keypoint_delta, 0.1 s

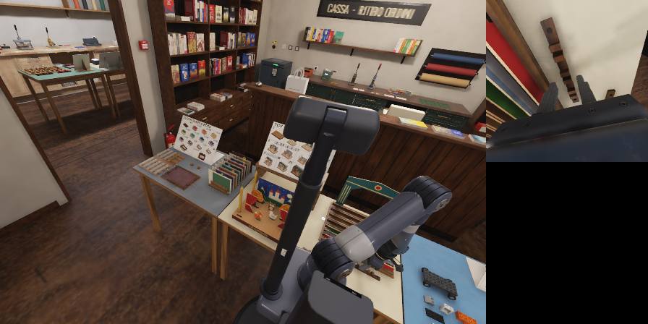R 682 952 526, -18 98 11, -52 0 -85, 38. Base. Camera 972, 5 58 81, 100 -9 0

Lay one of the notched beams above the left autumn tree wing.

R500504500 B500500500
